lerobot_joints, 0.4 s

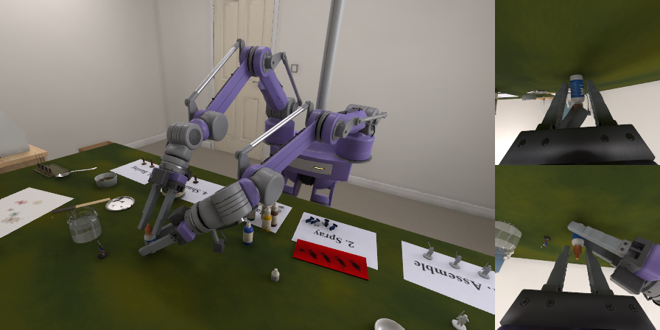R joints 2 50 119 7 46 -10, 765 -183 68, 64 6 -77, -10 100 0, 30. L joints -14 81 102 50 57 -71, 771 -184 22, 32 -75 -57, 92 40 0, 38. Torso joints 321. Camera 1053 213 434, -81 -42 -41, -47 88 5
{"right_j1.pos": 1.9, "right_j2.pos": 49.5, "right_j3.pos": 118.6, "right_j4.pos": 6.8, "right_j5.pos": 45.6, "right_j6.pos": -10.4, "right_grip.pos": 37, "left_j1.pos": -14.0, "left_j2.pos": 81.2, "left_j3.pos": 102.0, "left_j4.pos": 49.9, "left_j5.pos": 57.0, "left_j6.pos": -70.8, "left_grip.pos": 47, "t1.pos": 320.9}

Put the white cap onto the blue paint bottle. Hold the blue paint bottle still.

{"right_j1.pos": 1.9, "right_j2.pos": 49.4, "right_j3.pos": 118.4, "right_j4.pos": 6.6, "right_j5.pos": 45.6, "right_j6.pos": -10.2, "right_grip.pos": 37, "left_j1.pos": -14.0, "left_j2.pos": 80.7, "left_j3.pos": 102.4, "left_j4.pos": 49.8, "left_j5.pos": 56.9, "left_j6.pos": -70.6, "left_grip.pos": 47, "t1.pos": 320.9}
